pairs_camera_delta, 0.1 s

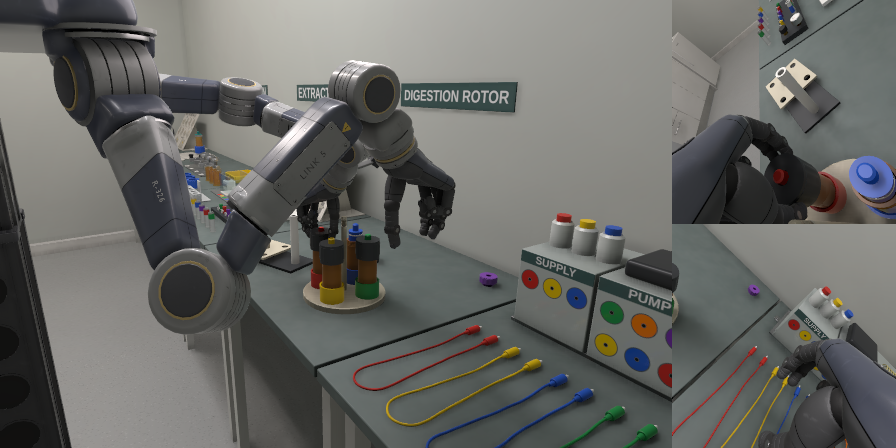R 114 14 688, 1 96 29, 78 -19 59, 57, tips 15 10 124, 24 83 125, 6 83 125, -10 40 66, -21 39 60. L -33 22 1052, 1 96 28, 70 20 -69, 48, tips 14 -15 124, 24 -77 125, 6 -79 125, -10 -40 66, -21 -39 60. Base. Camera 1245, -1 -96 -29

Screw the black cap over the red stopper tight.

R: position x=+0 y=+0 z=+0 grip=-1 thumb thumb_x=+0 thumb_y=+0 thumb_z=+0 index index_x=+1 index_y=+0 index_z=+0 middle middle_x=+0 middle_y=+0 middle_z=+0 ring ring_x=+0 ring_y=+0 ring_z=+0 little little_x=+0 little_y=+0 little_z=+0 | L: position x=+1 y=+1 z=+1 rotation rx=+0.0 ry=+0.3 rz=+0.0 grip=-19 thumb thumb_x=+4 thumb_y=-36 thumb_z=-11 index index_x=-2 index_y=+18 index_z=-4 middle middle_x=+0 middle_y=+18 middle_z=-5 ring ring_x=+0 ring_y=+0 ring_z=-2 little little_x=+0 little_y=+0 little_z=-3 | base forward=+0 left=+0 turn_left=+0.0
